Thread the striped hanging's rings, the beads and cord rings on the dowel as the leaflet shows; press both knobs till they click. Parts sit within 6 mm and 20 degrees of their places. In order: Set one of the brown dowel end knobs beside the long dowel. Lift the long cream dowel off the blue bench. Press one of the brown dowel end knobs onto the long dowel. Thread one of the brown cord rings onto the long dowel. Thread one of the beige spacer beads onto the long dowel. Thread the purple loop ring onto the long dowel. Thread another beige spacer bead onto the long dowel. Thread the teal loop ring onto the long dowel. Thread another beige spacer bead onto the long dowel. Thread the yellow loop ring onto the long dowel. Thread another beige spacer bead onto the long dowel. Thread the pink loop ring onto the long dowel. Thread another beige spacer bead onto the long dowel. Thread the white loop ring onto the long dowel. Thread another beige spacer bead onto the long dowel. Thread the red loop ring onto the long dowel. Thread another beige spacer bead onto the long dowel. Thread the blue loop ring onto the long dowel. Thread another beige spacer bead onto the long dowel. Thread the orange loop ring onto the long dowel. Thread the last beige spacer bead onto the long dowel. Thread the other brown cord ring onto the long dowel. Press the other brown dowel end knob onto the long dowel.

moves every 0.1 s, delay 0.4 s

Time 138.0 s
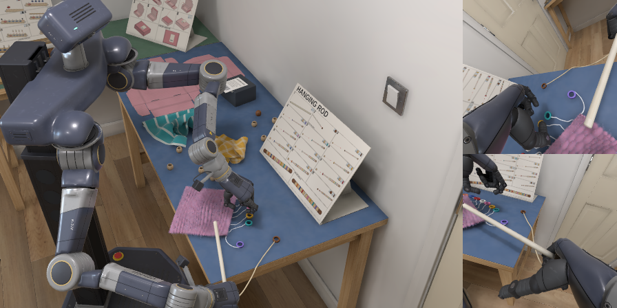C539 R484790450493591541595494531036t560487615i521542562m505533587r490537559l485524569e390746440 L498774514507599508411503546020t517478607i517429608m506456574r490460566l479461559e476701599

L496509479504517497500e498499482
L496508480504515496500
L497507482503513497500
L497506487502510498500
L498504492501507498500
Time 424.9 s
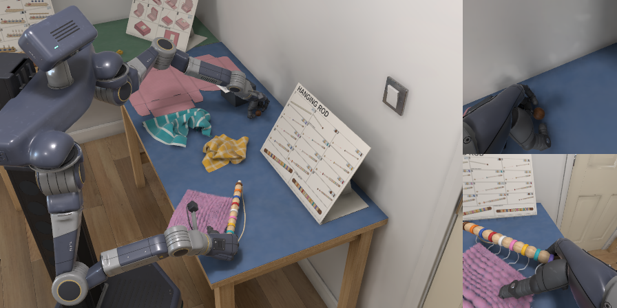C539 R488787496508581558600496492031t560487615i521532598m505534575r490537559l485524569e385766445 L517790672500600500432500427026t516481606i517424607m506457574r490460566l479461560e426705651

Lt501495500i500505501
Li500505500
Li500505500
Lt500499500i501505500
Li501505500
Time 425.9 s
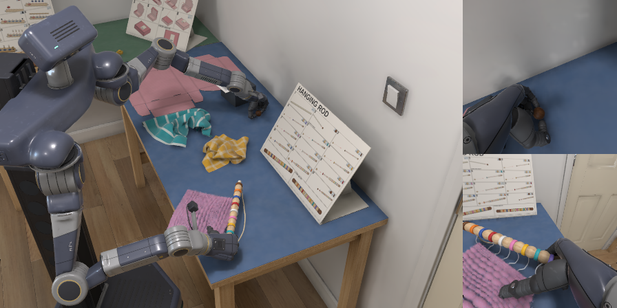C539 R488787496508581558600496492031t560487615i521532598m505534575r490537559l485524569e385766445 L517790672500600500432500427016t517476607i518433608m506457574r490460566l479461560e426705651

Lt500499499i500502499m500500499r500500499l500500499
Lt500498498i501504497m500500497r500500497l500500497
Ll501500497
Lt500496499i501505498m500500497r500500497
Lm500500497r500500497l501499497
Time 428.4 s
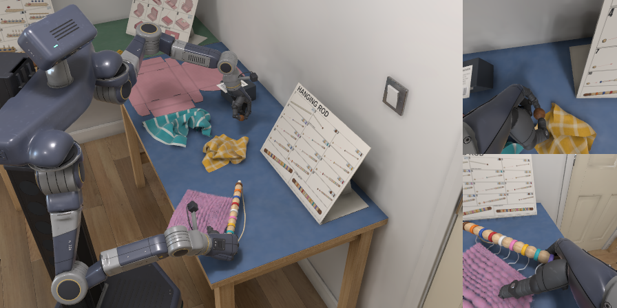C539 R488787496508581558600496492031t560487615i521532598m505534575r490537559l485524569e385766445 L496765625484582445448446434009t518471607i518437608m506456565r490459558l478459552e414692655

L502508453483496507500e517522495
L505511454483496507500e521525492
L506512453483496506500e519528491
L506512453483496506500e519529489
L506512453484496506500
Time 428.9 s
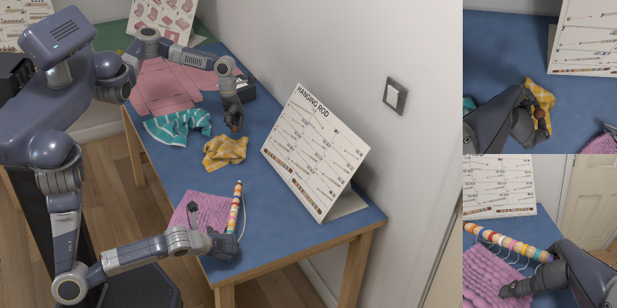C539 R488787496508581558600496492031t560487615i521532598m505534575r490537559l485524569e385766445 L492762600481559421460422452009t518471607i518437608m506456565r490459558l478459552e418700654

L506512453484496506500
L505511454485496506500
L503509457487496505500e514525484
L501507464491497503500e511517487
L498505471495498501500e509511490
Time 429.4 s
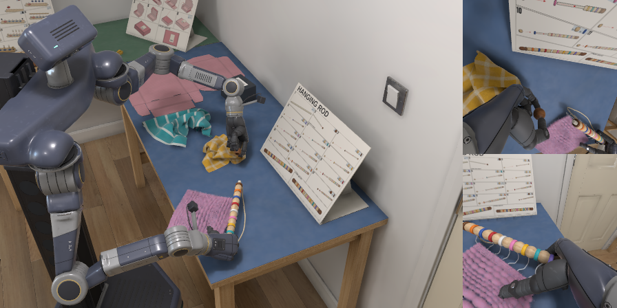C539 R488787496508581558600496492031t560487615i521532598m505534575r490537559l485524569e385766445 L496768574482529406473407476009t518471607i518437608m506456565r490459558l478459552e428716648

L497502479
L497501487
L498500494500500500500
hold
hold
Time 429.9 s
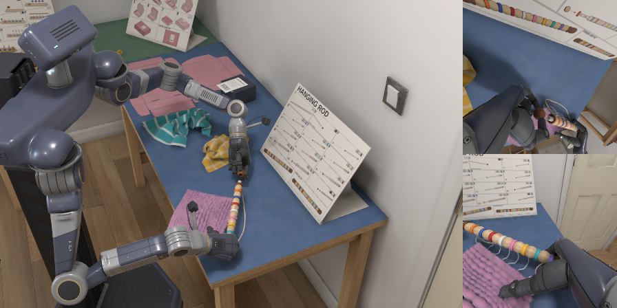C539 R488787496508581558600496492031t560487615i521532598m505534575r490537559l485524569e385766445 L498771554486510402480402493009t518471607i518437608m506456565r490459558l478459552e433725642

hold
hold
hold
Lt499498498r499499500
L499500500
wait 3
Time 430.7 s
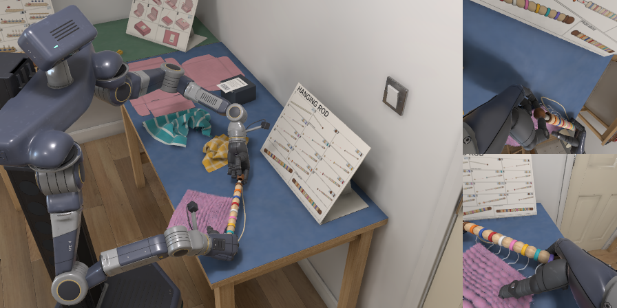C539 R488787496508581558600496492031t560487615i521532598m505534575r490537559l485524569e385766445 L497771552486510402480402493009t518471607i518437608m506456565r490458558l478459552e433725642

L499499498
L499499496
L499500495
L498500494
L498500494
L498500494
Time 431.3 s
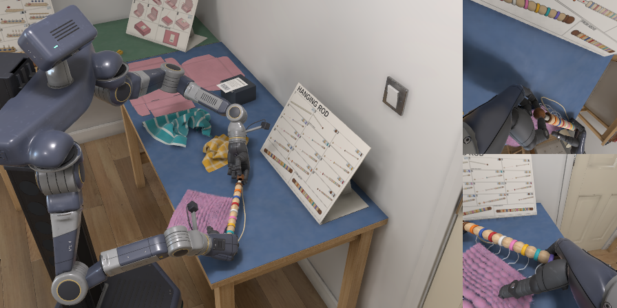C539 R488787496508581558600496492031t560487615i521532598m505534575r490537559l485524569e385766445 L497772551486510402480402493009t517471606i518437608m506456565r490458558l478459552e434725642

L498500495
L498500495
hold
hold
hold
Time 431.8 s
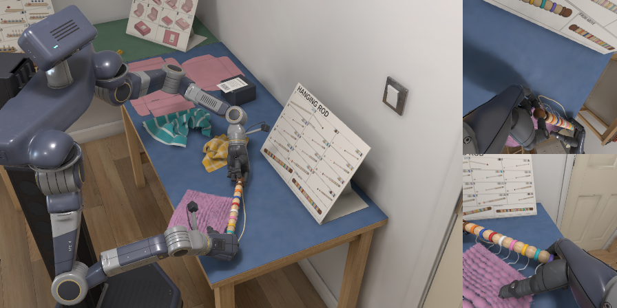C539 R488787496508581558600496492031t560487615i521532598m505534575r490537559l485524569e385766445 L497772548486510402480402493009t517471606i518437608m506456565r490458558l478459552e435726641

L499499498
L499499496
hold
hold
hold
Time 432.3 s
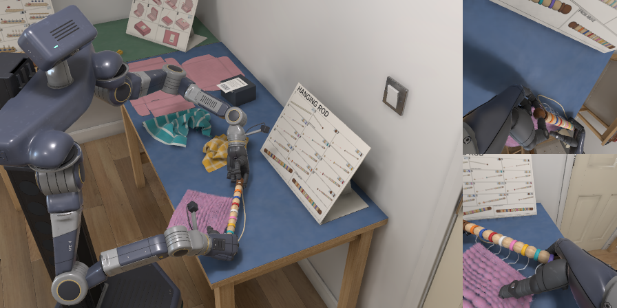C539 R488787496508581558600496492031t560487615i521532598m505534575r490537559l485524569e385766445 L497772547486510401480402493009t517471606i518437608m506456565r490458558l478459552e435726640

Lt499499500i500503499
Lt500500499i500501500
Lt500502500i500499500
Lt500503501i500497500
Lt500504501i500496499
Lt499507500i499492499m500500502r500500502l500500502
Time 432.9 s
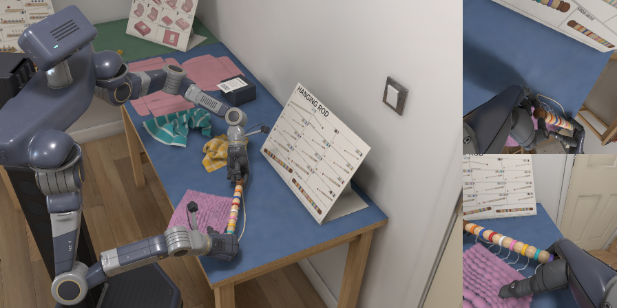C539 R488787496508581558600496492031t560487615i521532598m505534575r490537559l485524569e385766445 L497772546486510402480402493010t517471607i518437608m506456565r490458558l478459552e435726640

Lt499504499m500501505r500500503
Li499496500m500501507r500500504l500502505
Lm500500506r500502506
Lm500500505r500502504l500500503
Lr500501503l501500502
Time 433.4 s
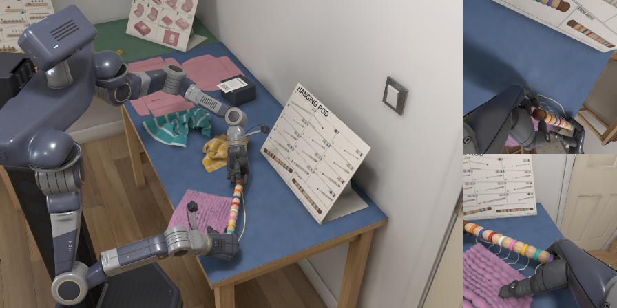C539 R488787496508581558600496492031t560487615i521532598m505534575r490537559l485524569e385766445 L497772546486510402480402493021t516478607i517429608m506456567r490458559l478459553e435726640

Lr500500502l501500502
hold
hold
L499499502
L500499506
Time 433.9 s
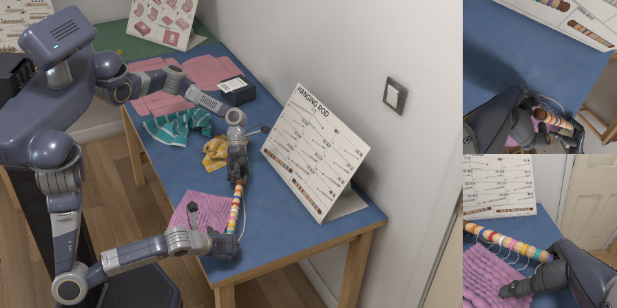C539 R488787496508581558600496492031t560487615i521532598m505534575r490537559l485524569e385766445 L497772546486510402480402493021t516478606i517428608m506457574r490460565l478461558e435726640

L501498509
L501498509
L501498509
L501498509
L501498507
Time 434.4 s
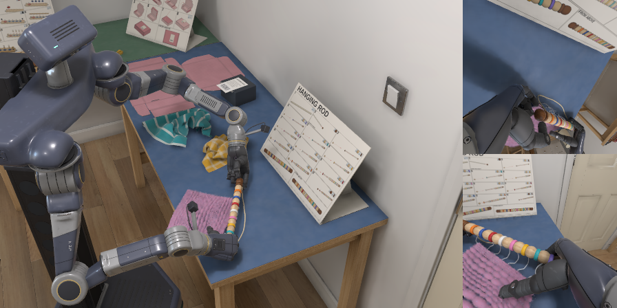C539 R488787496508581558600496492031t560487615i521532598m505534575r490537559l485524569e385766445 L497772548486510402480402493021t516478606i517428608m506457574r490460566l479461559e434726641

hold
hold
L499499500
hold
hold
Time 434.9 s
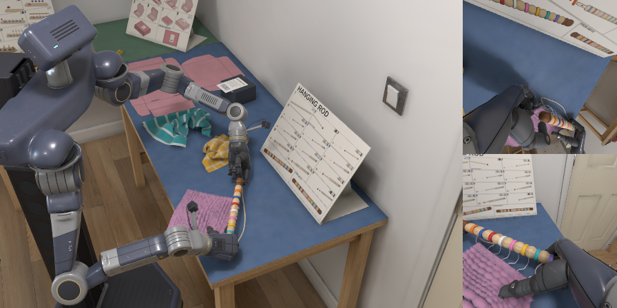C539 R488787496508581558600496492031t560487615i521532598m505534575r490537559l485524569e385766445 L498771552486510402480402493021t516478606i517428608m506457574r490460566l479461559e433726642

L497500501t501495500i501505500
L495500501
Li501505500e500497501
Li500505500
Lt500499500i500505500
L498500499t500499500i500505500
Lt500497500i500505500
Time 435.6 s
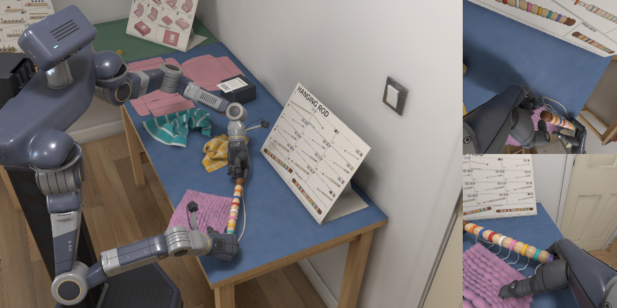C539 R488787496508581558600496492031t560487615i521532598m505534575r490537559l485524569e385766445 L497771553486510402480402493014t517474606i518433608m506457574r490460566l479461559e432725642

L499500498t501496500i501505500
L499500497i501505500
L499499496t500496500i500505500
L498499495t500497500i501505500
L498500494t500497500i501505500
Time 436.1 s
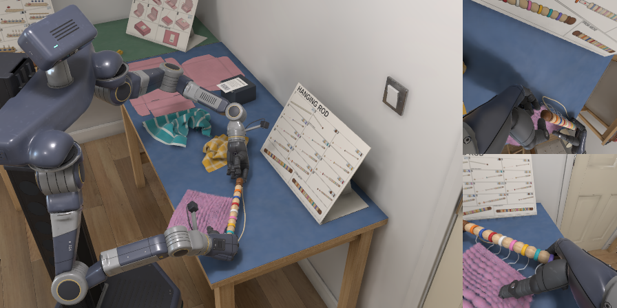C539 R488787496508581558600496492031t560487615i521532598m505534575r490537559l485524569e385766445 L497771552486510402480402493007t517470606i518440608m506457574r490460566l479461559e433725642

L497500493t500496500i501505500
Rr501501499 L497500491t500496500
Ri501500498 L496500489
Rr501502498 L496500487t500496500
Ri501499497r500503498 L495500486
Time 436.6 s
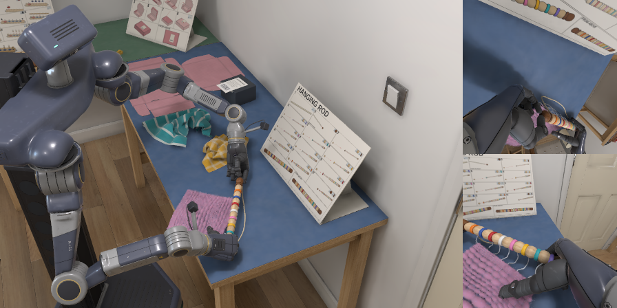C539 R488787495508581558600496492031t560487615i521532598m505534575r490537559l485524569e385766445 L497772550486510401480402493000t518466606i520447608m506457574r490460566l479461559e433725642

L494500484t500497501
Ri501499498r499504498 L494501483t500497501
L493501481
L492500480
Ri501500499m501501499r500498503 L492500479
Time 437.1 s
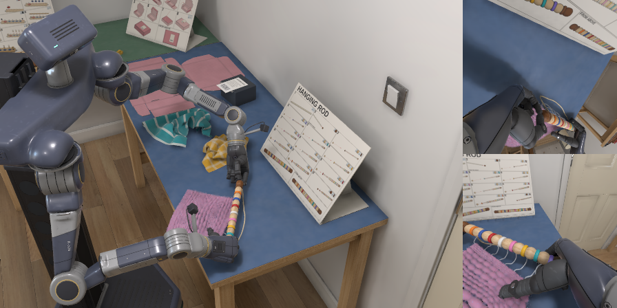C539 R488787494509580559600496491031t560487615i522532595m505534575r491538558l485524569e384765445 L497772547487511401480402492000t517462605i520449606m506457574r490460566l479461559e434726641

Ri501500498m501502498r500497504 L492500481
Rm500502497r501498504
Lt501503502i499497502
Rm499500499r500502499 Lt501496499i500504499m500500499r500500498l500500499
Ri500499498m499500500r500503497 Lt503488495i502510495m500500497r500500497l500500497
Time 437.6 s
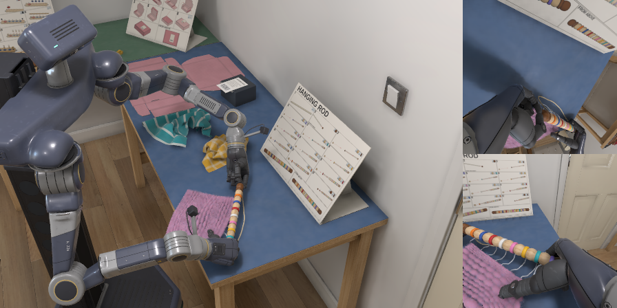C539 R489787492509580559599496490031t560487615i524532594m506535574r490536559l484524569e383765444 L497773545488511401480402492000t517460604i520449605m506457574r490460566l479461559e435726640

Lt503483492i503515492l501500497
Rm501501502r499503496 L492500488m500500497r500500497
Rm502502503 Lt503483491m500500497r500500497l501499498
Rm503503503r499503496 Li503514491m500500497l500500498
Lm500500497r500500497l500500498
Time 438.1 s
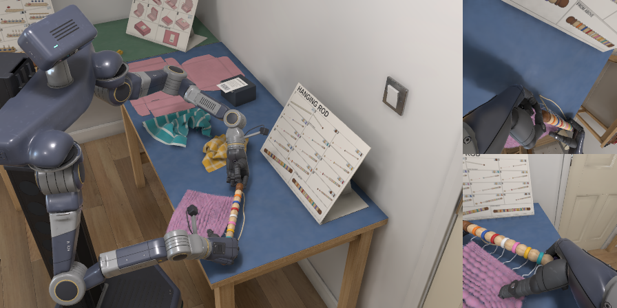C539 R488788493508581558600496491031t560487615i524532593m505534573r491535561l485524569e384765444 L497772544488511401480402492000t517460603i520450604m506456572r490460564l479461557e436726640

Rm501504500 Lm500500497l500500498
Rm499503497r500504497 Lt500499503i499499503m500500506r500500505l500501505
hold
hold
hold
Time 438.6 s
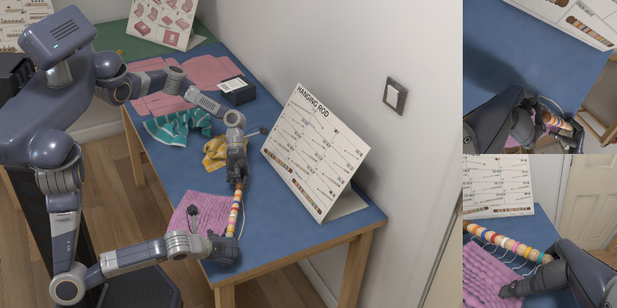C539 R488788493508581558600496492031t560487615i523532593m507535576r490534560l484524569e384765444 L497772544488511401480402492000t517461603i520450604m507456567r490460560l479460554e436726640

hold
L492501485t501503503i499497503e509498495
L492502481t502495499i501504499m500500498r500500499l500499499
L491501479t503488495i502510495m500500497r500500497l501500497
L490501479t503483492i503514492l501499497
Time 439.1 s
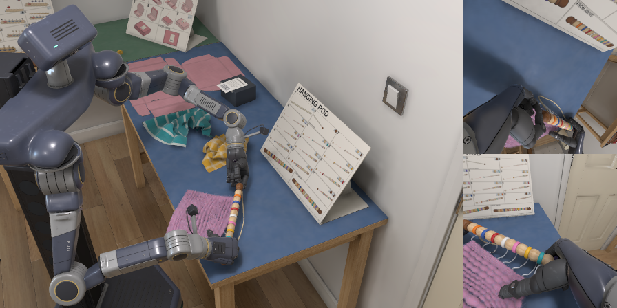C539 R488788493508581558600496492032t560487615i523532593m506535575r490534560l484524569e384765444 L497772544488510401480402492000t517460603i520450604m507456574r490460566l479461559e436726640

L489501480m500500497r500500497
Lm500500497r500500497l501499498
Rm499499497r500504499 Li503514493m500500497l500500498
Rm499499496r500505500 Lm500500497r500500497l500500498
Rm499499495r501505501 Lm500500497r500499497l500500498
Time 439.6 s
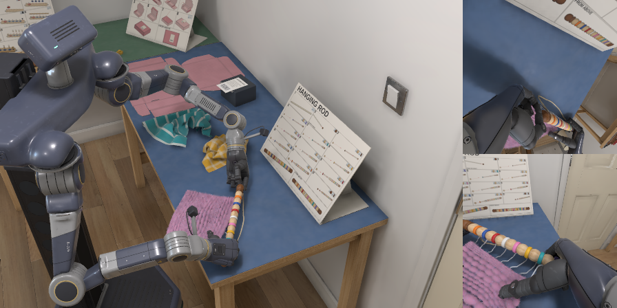C539 R488788492509581558600496491032t560487615i523532593m506535575r490534560l484524569e384765444 L497772542488511401480402492000t517461602i520450603m507456571r490460563l479460556e437726639

Rm499501495r501506502 Lm500500497l500499498
Rm500502496 Lm500500497r500499497l500499498
Rm501503497r501506502 Lm500500497l500499498
Lm500499498r500499498
Lm500499498l500499499
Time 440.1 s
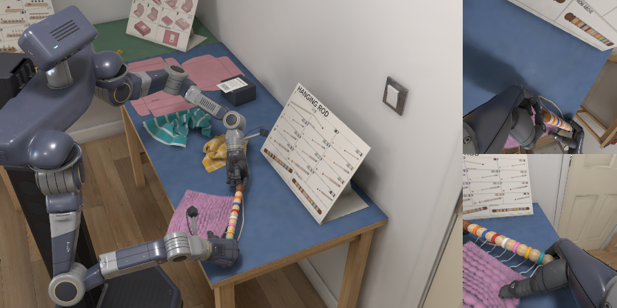C539 R488788492509581558600496491031t560487615i523532593m505534573r490535561l484524569e384765444 L497772542488511401480402492000t517461602i520450603m507456566r490459559l479460553e437726639

Rm501500501r499503497 Lr500498499
Rm501500502r499503496
Rm501501502 L490501481
Rm500502501 L490501480
Rm500503499r501504499 L489501479
Rm499504498r501505500 L488501477
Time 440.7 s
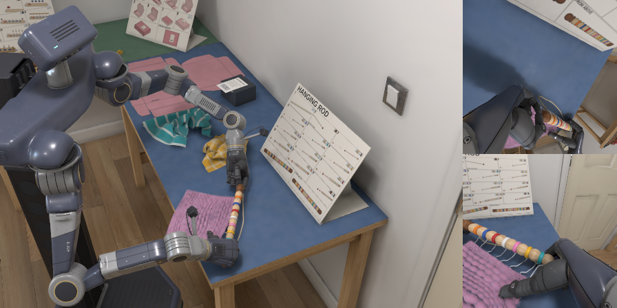C539 R488788492508581558600496492031t560487615i523532593m506534574r490534561l484524569e384765444 L497772542488511401480402492000t517461602i520450603m507455563r490458556l478458551e437726639

hold
L488501478
Rm501500498
Rm501500497
Rm502500496r501505501
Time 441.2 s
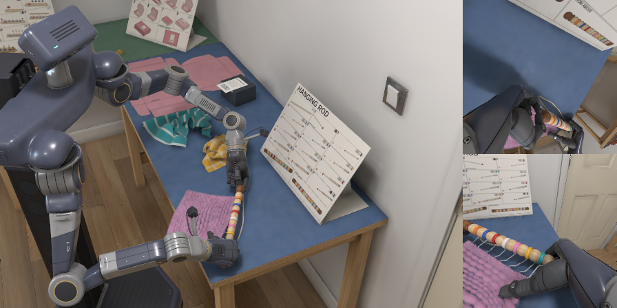C539 R488788491509581558600496491032t560487615i523532593m505535575r490534560l484524569e383765444 L497772541489511401480402492000t517461602i520450603m507455562r490457556l478458551e438726639

Rm501501495r502506501
Rm501502495r502506502
Rm499503496r502506502
hold
hold
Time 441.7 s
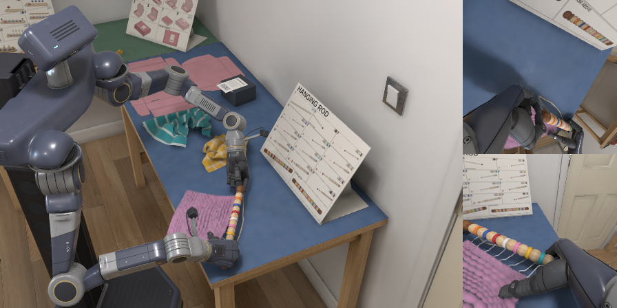C539 R489788491509581558600496491031t560487615i523532593m506534574r490534560l484524569e383765444 L497772541489511401480402492000t517461602i520450603m507455562r490457556l478458551e438726639

hold
hold
hold
hold
L488502480
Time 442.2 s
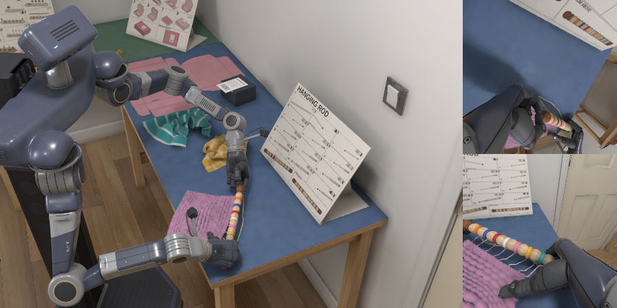C539 R488788491509581558600496491031t560487615i523533593m505534573r492534562l484524569e383765443 L497772541489511401480402492000t517461602i520450603m507455562r490457556l478458551e438726639

hold
L488501484t502490497i501507497m500500502r500501502l500501501
L489500489t501503503i499492503m500500504r500503504l501503503
L491500493t499515505i497481505m499500508r500502508l501502507
L492500496t499517506i497480506m500502509r500501505l501501505
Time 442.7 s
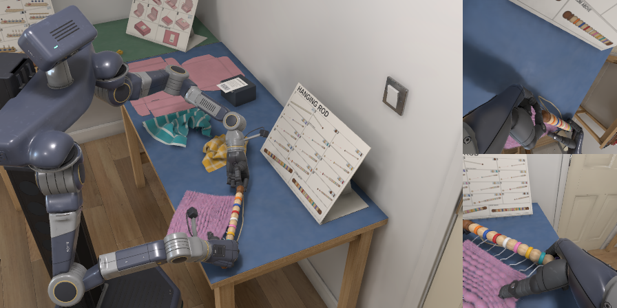C539 R488788491509581558600496491031t560487615i523533593m505535573r492534563l484524569e383765443 L497773541489511401480402492000t517461602i520450603m507455562r490457556l478458551e438726639

L494500499t498518507i496481506m500501508r500500503l500500503
Rm500500502r497502496 L495499502t498514507i498493501r500500502l500500502
Rm500500504r496501494 L496499503t498512506i499498500
Rm500500506r496501493 L497499505t497509503r500500502l500500502e501496501
Ri501500498m501502504r496502494 L498499507t498506503r500500502
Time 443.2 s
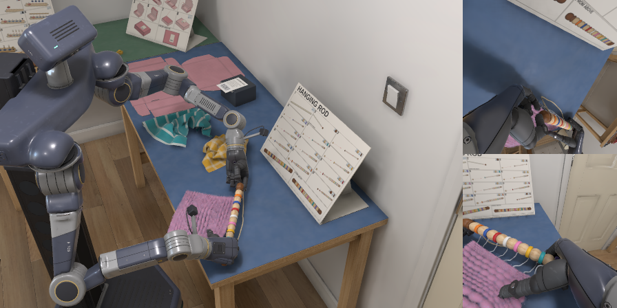C539 R488788494508581558600496493031t560487615i523532593m505535573r493535563l485524570e384765444 L496772543487510401480402493011t518470601i518432608m506457572r490459563l479461557e436726640

Rm501502501r498503496 L500499508
Ri501500498m500501498r500504499 L500499507t500497500
Rm499499497r501505500 Lt501494499
Ri500500498m498498494r503506502 Lt501494498
Rm498498493r502506502
